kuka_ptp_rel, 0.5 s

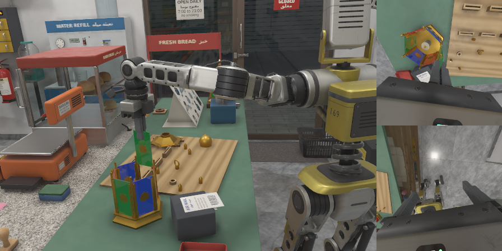R joints 154 37 -126 89 -43 101 -139, 388 -217 416, 0 0 -100, 0 -100 0, 110. L joints 67 136 -71 81 -74 95 1, 31 679 245, 0 0 -100, 79 -61 0, 2. Torso joints 463. Base. Camera -899 686 603, 93 -16 -34, -18 -98 -5

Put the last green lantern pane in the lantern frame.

L: PTP_REL {A1 2.45, A2 -0.02, A3 -5.44, A4 2.28, A5 -1.09, A6 -4.27, A7 0.67}
L: GRIP(0.0)
